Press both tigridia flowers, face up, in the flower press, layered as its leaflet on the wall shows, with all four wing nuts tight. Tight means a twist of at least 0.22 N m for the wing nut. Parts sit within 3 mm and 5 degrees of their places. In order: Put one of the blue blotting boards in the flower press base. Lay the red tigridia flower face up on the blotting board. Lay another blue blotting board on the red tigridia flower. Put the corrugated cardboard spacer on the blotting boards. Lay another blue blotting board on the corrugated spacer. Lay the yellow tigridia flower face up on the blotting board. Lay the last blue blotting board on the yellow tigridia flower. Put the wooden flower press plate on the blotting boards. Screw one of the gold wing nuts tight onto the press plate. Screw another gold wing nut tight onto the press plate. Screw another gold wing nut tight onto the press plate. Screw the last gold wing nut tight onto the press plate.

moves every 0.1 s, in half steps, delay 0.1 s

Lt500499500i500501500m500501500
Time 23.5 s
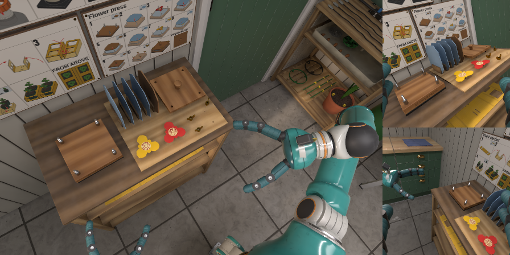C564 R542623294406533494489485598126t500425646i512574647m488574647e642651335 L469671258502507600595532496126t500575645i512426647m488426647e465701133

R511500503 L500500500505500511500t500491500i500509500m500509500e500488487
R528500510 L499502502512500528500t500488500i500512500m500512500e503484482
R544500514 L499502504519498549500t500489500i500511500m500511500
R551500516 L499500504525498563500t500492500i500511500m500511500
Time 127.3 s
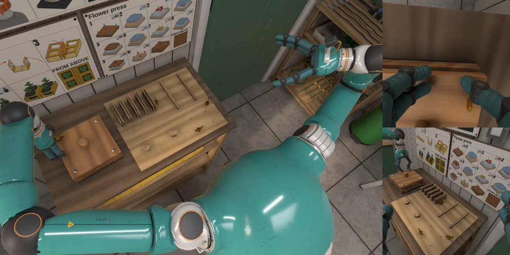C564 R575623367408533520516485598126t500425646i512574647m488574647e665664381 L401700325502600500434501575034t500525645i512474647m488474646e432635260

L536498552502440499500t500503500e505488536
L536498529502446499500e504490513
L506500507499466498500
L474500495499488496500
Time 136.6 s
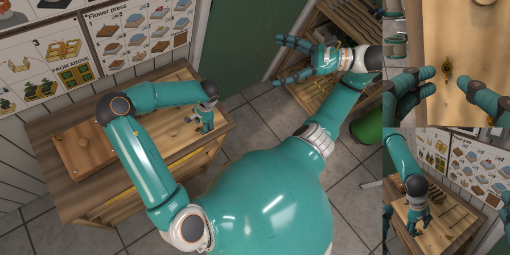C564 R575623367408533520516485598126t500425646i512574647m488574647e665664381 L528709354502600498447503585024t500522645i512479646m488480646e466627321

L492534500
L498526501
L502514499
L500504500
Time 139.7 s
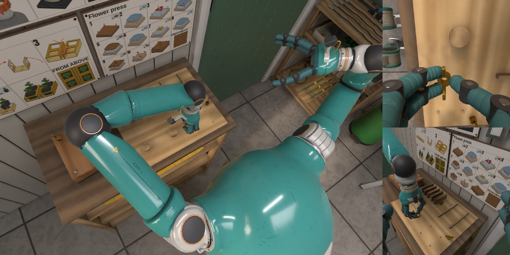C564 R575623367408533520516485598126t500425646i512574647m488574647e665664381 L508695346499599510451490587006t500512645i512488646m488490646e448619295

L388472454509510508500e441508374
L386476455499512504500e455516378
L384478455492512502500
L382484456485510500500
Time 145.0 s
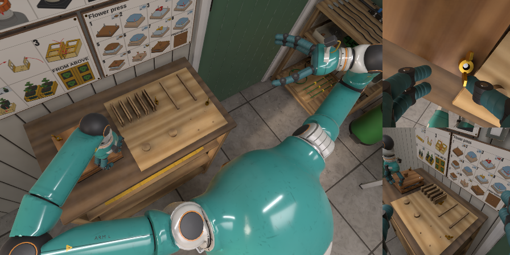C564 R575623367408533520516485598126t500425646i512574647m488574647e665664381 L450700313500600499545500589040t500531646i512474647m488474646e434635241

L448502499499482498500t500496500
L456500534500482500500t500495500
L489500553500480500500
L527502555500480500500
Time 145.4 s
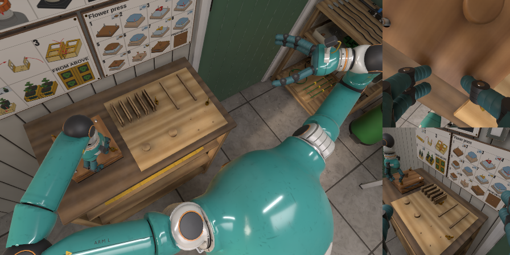C564 R575623367408533520516485598126t500425646i512574647m488574647e665664381 L442700317501600499532500595033t500525646i512474647m488474646e433635244

L554502528500482500500t500502500e498484536
L564500491500482500500t500503500e504486505
L544500458500482500500e505502467
L513502440500482500500t500501500
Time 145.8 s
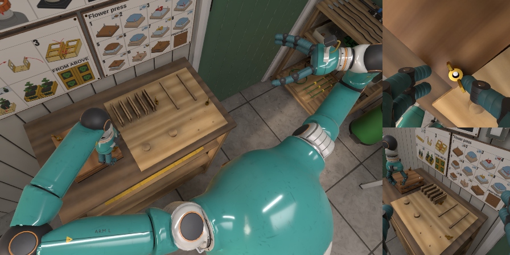C564 R575623367408533520516485598126t500425646i512574647m488574647e665664381 L453700317501600500518500598038t500529646i512474647m488474646e433633246

L475502451499482498500
L449500478499482498500t500497499
L451500517500482500500
L469500549500480500500t500498499
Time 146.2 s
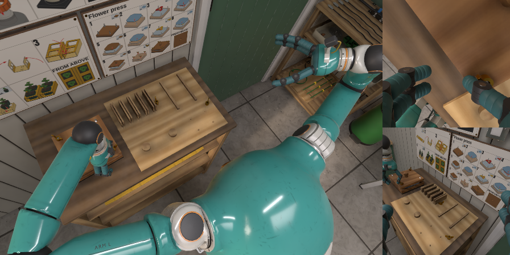C564 R575623367408533520516485598126t500425646i512574647m488574647e665664381 L445700312502600500504500600035t500526645i512474647m488474646e434635239

L507502558500480500500
L541502546500482500500
L560500511500482500500t500503501
L560500476500482500500
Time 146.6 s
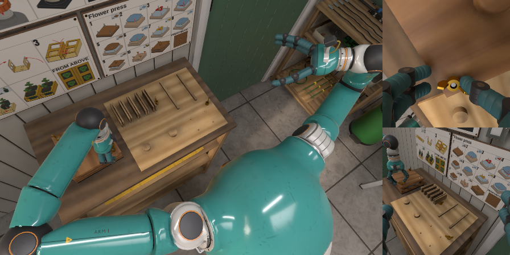C564 R575623367408533520516485598126t500425646i512574647m488574647e665664381 L451700321501600500489500599036t500527645i512474647m488474646e433634249

L531500451500482500500t500501501
L493500443500482500500
L462502463500482500500t500497500
L446502495499482498500t500496499
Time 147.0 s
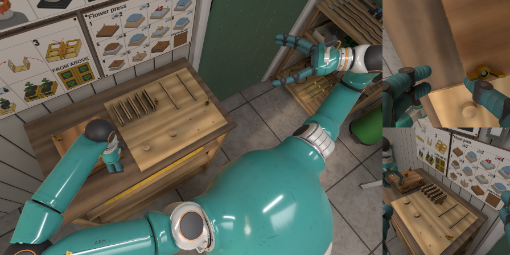C564 R575623367408533520516485598126t500425646i512574647m488574647e665664381 L452700311501600501475500597038t500529646i512474647m488474646e434635239

L457500532498482499500t500497499
L481502556498482501500e492484557
L518502553
L548498534t500503501
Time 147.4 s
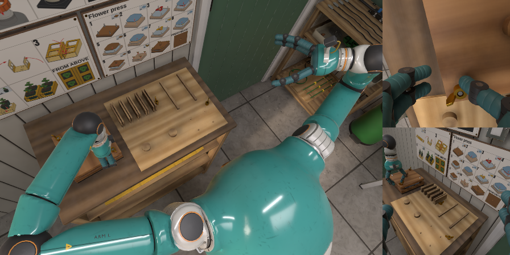C564 R574623367408533520516485598126t500425646i512574647m488574647e665664381 L448701320501600500464501593033t500524645i512474647m488474646e433633248

L547500505502500499500t500503501
L530500489t500502501
L499500498498500499500
L475500516495500497500
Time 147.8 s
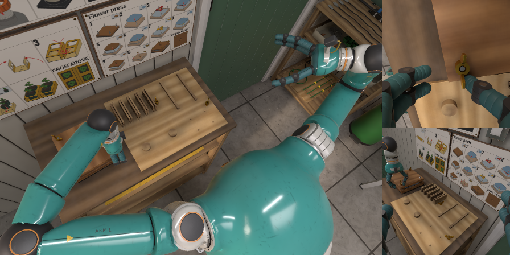C564 R575623367408533520516485598126t500425646i512574647m488574647e665664381 L454700321501600500464501593038t500529646i512474647m488474646e433633250

L468500520495500497500t500498499
L475500516
L488500508498500501500
L496500501
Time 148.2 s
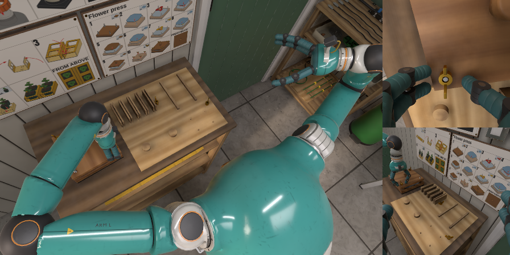C564 R575623367408533520516485598126t500425646i512574647m488574647e665664381 L449700324503600497464504593036t500527645i512474647m488474646e433633253

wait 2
Lt500496500i500504500m500504500
Lt500495500i500505500
Li500505500m500504500
Lt500495500i500505500m500504500
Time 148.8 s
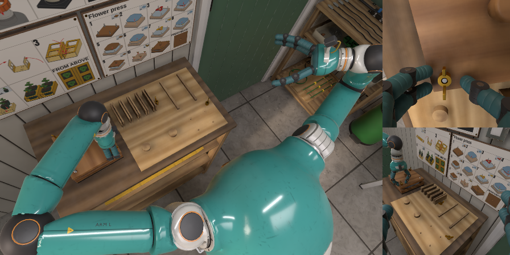C564 R575623367408533520516485598126t500425646i512574647m488574647e665664381 L449700324502600497464504593029t500524645i512478647m488477646e433633253

Lt500495500i500505500m500504500
Lt500495500i500505500m500504500
Lt500495500i500505500m500504500
Lt500495500i500505500m500504500
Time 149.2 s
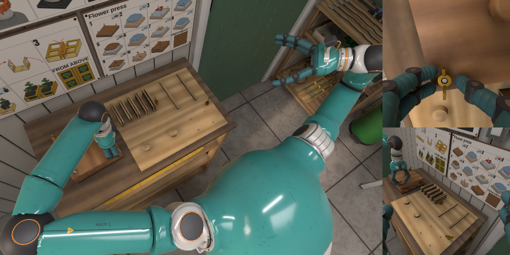C564 R575623367408533520516485598126t500425646i512574647m488574647e665664381 L449700324502600497464504593018t500518645i512483647m488481646e433633253

Lt500495500i500505500m500504500
Lt500495500i500505500m500504500
Lt500501500i500505500m500504500
Lt500501500i500501500m500504501
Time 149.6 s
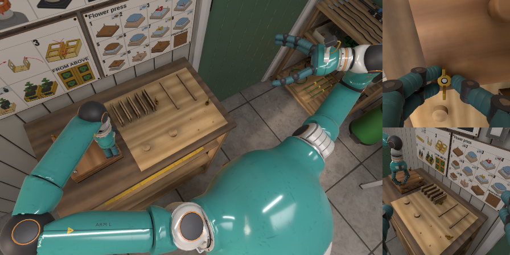C564 R575623367408533520516485598126t500425646i512574647m488574647e665664381 L449700324502600497464504593009t500514646i512488647m488486646e433633253

L500500500m500504500
Lm500502500
Lt500494498i500506498m500503498
Lt500490496i500509497m500506497
Lm500507497
Li500509497
Lt500492497
L498500501500504500500i500509496
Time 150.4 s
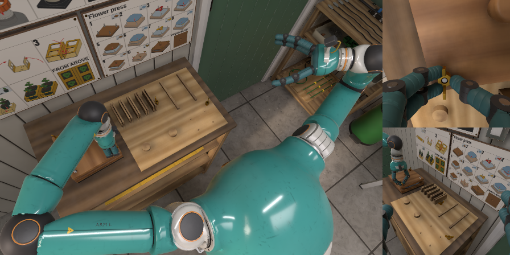C564 R575623367408533520516485598126t500425646i512574647m488574647e665664381 L449700324502600497464504593006t500513645i512489647m488489646e433633253

L498500501500508500500t500491497i500510496
L500500500500512500500t500491496m500507497
L500500500500514500500t500490495i500511495
L500500500500518500500t500489495i500512495m500508497
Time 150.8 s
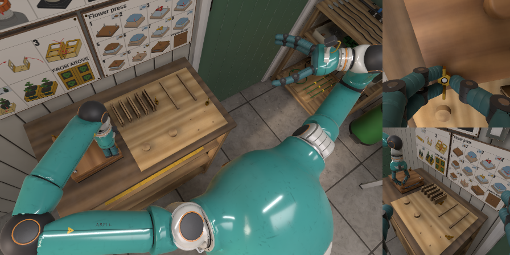C564 R575623367408533520516485598126t500425646i512574647m488574647e665664381 L449700324502600497472504596005t500512645i512490647m488490646e432633254

L500500500500528500500
L500500500500544500500
L500500500501558502500
L502500499501578502500e501496504
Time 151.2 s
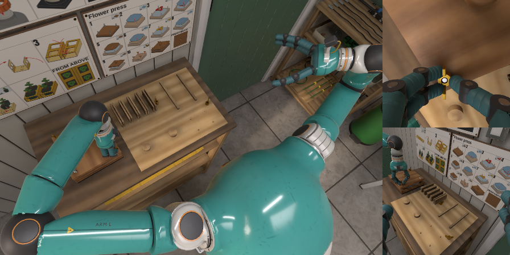C564 R575623367408533520516485598126t500425646i512574647m488574647e665664381 L449700324501600496503504600005t500512645i512490647m488490646e432633254

L502500499498592501500
L502500499498598501500
L502502499501598502500t500491496i500513494m500503499
L502502499501590502500t500493498i500512495m500504499e501498496
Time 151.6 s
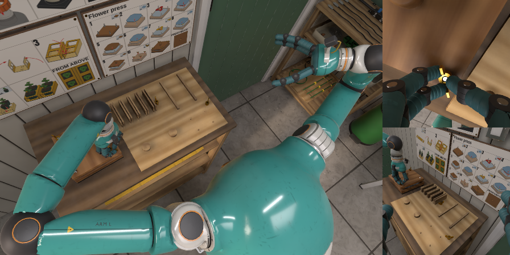C564 R575623367408533520516485598126t500425646i512574647m488574647e665664381 L450700323498600496568504573000t500507642i512488648m488494644e432633254

L502504499500578500500t500494498i500514494
L502504501500568500500m500503499
L502504499500560500500t500495498i500516493
L500504500500556500500
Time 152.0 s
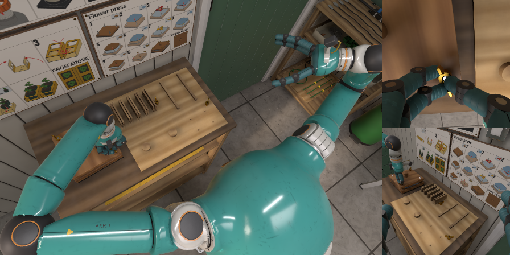C564 R575623367408533520516485598126t500425646i512574647m488574647e665664381 L450700323497600498596504528000t500506642i512485649m488495645e432633253

L500504500499554502500
L502504501501540502500
L502504501500526500500i500517493m500500499
L501506502500522500500t500495498i500518493m500501499
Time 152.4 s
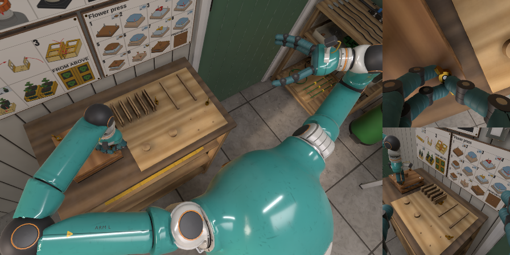C564 R575623367408533520516485598126t500425646i512574647m488574647e665664381 L450700323496600499600504499000t500507642i512483649m488497644e432634252

L502506501500522500500
L502506501500520500500
L502506501500520500500
L502506501500522500500
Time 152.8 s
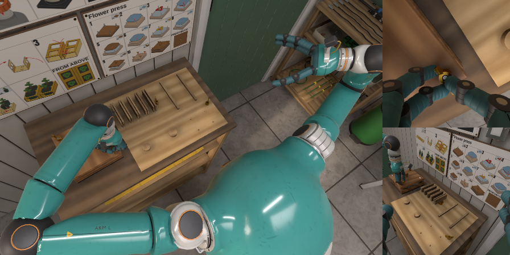C564 R575623367408533520516485598126t500425646i512574647m488574647e665664381 L449700323496600499599504486000t500507642i512483649m488497643e432634252

L500500500500494500500
hold
Li500519492
hold
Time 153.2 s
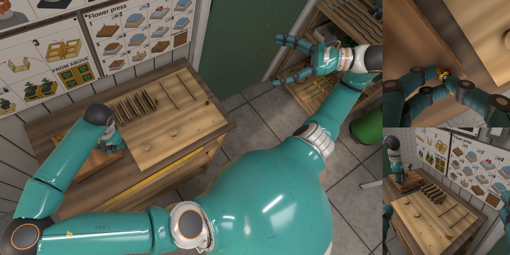C564 R575623367408533520516485598126t500425646i512574647m488574647e665664381 L449699323496600499599504489000t500507643i512484649m488497643e432634252

hold
L502502501500486500500t500497499i500511496
L502502501501470498500t500499500i500502500
L503502503501462498500t500502500i500498500m500499500
L503500503501462498500t500504501i500497500m500498500
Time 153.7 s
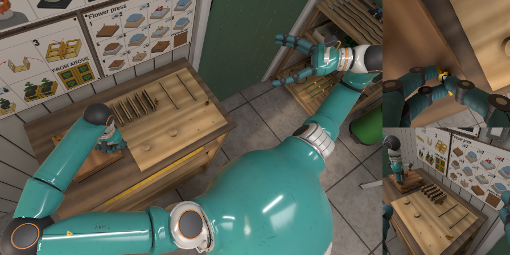C564 R575623367408533520516485598126t500425646i512574647m488574647e665664381 L450700323497600498600503508000t500506642i512484649m488495644e432634253

L503488503501472498500t500506501i500495500m500497500
L503472503500482500500t500508501i500493499m500494500
L511458507500492500500t500509502m500489501
L521452515504502501500t500508502i500498498m500489502
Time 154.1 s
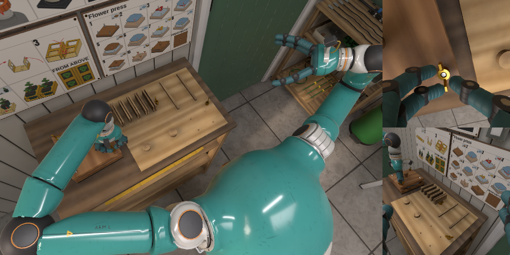C564 R575623367408533520516485598126t500425646i512574647m488574647e665664381 L451694324498600498597502522014t500515644i512478648m488488644e432633253

L550464533511508501500t500506502i500501499e506478525
L578480552519510501500t500504501i500502499
L598492562528514504500m500498501
L606498566535518506500
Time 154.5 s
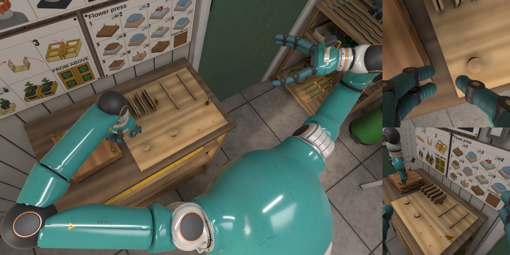C564 R575623367408533520516485598126t500425646i512574647m488574647e665664381 L466689334496599512599502515024t500521645i512479647m488480646e433629262

L608504568535520504500e512484567
L608510568531520505500e522482587
L609512570521520506500e531488610
L609514572510520505500e546490624
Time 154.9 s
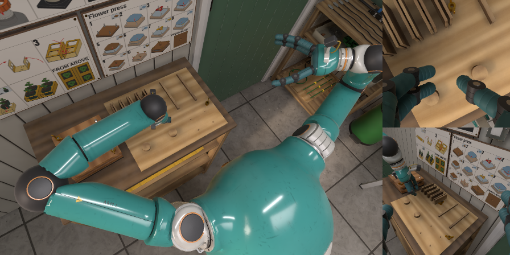C564 R575623367408533520516485598126t500425646i512574647m488574647e665664381 L490690350495594534600505500025t500521645i512479647m488480647e438626281

L607516572500520506500e562490630
L605516571493520506500e575496626
L600518570482518503500e585502616
L595522567473516502500
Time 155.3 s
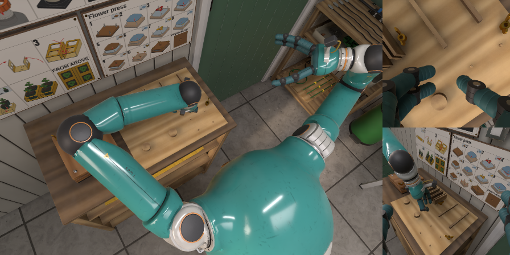C564 R575623367408533520516485598126t500425646i512574647m488574647e665664381 L513694366496596528599509485025t500521645i512479647m488480647e454625310

L594524568471516500500
L591528567469514501500
L585536560473512500500
L574542551481510499500
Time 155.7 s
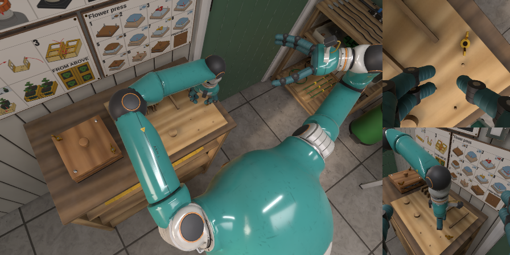C564 R575623367408533520516485598126t500425646i512574647m488574647e665664381 L533700380497600505596504473025t500521645i512479647m488480647e478633330

L548542534491506498500
L522536518498504499500
L507520508
hold
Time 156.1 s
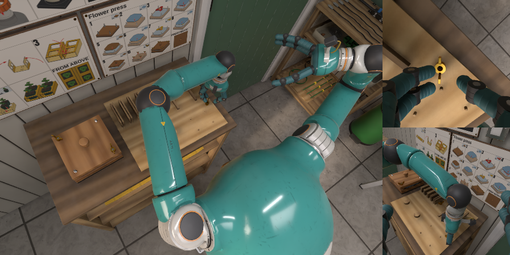C564 R575623367408533520516485598126t500425646i512574647m488574647e665664381 L540708385498600500595502469025t500521645i512479647m488480647e487640335

hold
hold
L493516504501500502500
L488532508499498504500
L489534505
